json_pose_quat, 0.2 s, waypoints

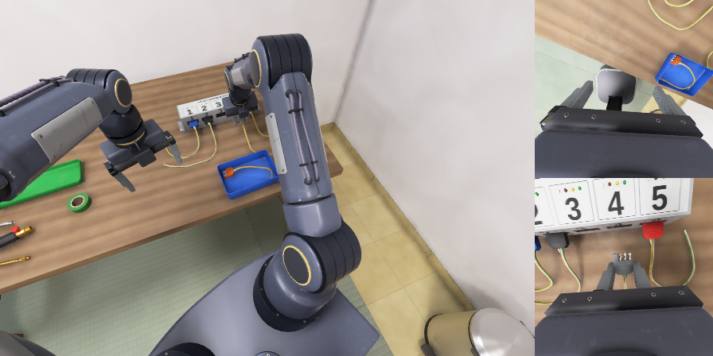R 606 -406 876, 22 -7 -97, -33 -94 0, 31. L 443 -54 1052, 0 0 -100, 0 -100 0, 110. Base. Head -40 57. Camera 27 -47 1530, 41 -35 -84, -65 -76 0
{"right": {"position": [0.606, -0.406, 0.876], "rotation": [0.018, 0.979, -0.167, 0.113], "gripper": 0.031}, "left": {"position": [0.443, -0.054, 1.052], "rotation": [0.001, -1.000, 0.000, 0.001], "gripper": 0.110}, "base": [0.000, 0.000, 0.000], "head": [-0.701, 0.999]}

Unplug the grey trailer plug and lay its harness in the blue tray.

{"right": {"position": [0.602, -0.405, 0.921], "rotation": [0.022, 0.972, -0.192, 0.131], "gripper": 0.015}, "left": {"position": [0.443, -0.054, 1.053], "rotation": [0.001, -1.000, 0.000, 0.000]}}
